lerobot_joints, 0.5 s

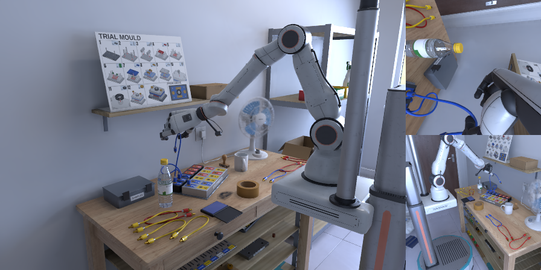R joints -9 19 117 -45 -28 -15, 739 157 265, 75 -18 -64, 27 96 5, 30, tips 23 31 156, 23 102 158, 9 62 106, -14 57 94, -30 55 85. Torso joints 555. Base. Camera -311 1085 641, 65 -71 -25, -74 -67 0
{"j1.pos": -8.6, "j2.pos": 18.8, "j3.pos": 116.7, "j4.pos": -44.8, "j5.pos": -27.6, "j6.pos": -15.4, "grip.pos": 22, "thumb_x.pos": 23.1, "thumb_y.pos": 30.6, "thumb_z.pos": 156.3, "index_x.pos": 22.9, "index_y.pos": 102.3, "index_z.pos": 157.9, "middle_x.pos": 9.2, "middle_y.pos": 61.5, "middle_z.pos": 105.8, "ring_x.pos": -14.0, "ring_y.pos": 56.8, "ring_z.pos": 93.8, "little_x.pos": -30.2, "little_y.pos": 55.5, "little_z.pos": 84.7, "t1.pos": 554.6, "forward.pos": 0.0, "left.pos": 0.0, "turn_left.pos": 0.0}

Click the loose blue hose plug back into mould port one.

{"j1.pos": -8.6, "j2.pos": 18.7, "j3.pos": 116.7, "j4.pos": -45.0, "j5.pos": -27.5, "j6.pos": -15.3, "grip.pos": 22, "thumb_x.pos": 22.1, "thumb_y.pos": 31.6, "thumb_z.pos": 156.4, "index_x.pos": 22.1, "index_y.pos": 102.3, "index_z.pos": 157.9, "middle_x.pos": 9.2, "middle_y.pos": 61.6, "middle_z.pos": 105.9, "ring_x.pos": -14.1, "ring_y.pos": 57.3, "ring_z.pos": 93.5, "little_x.pos": -29.7, "little_y.pos": 55.6, "little_z.pos": 83.9, "t1.pos": 554.7, "forward.pos": 0.0, "left.pos": -0.1, "turn_left.pos": 0.0}
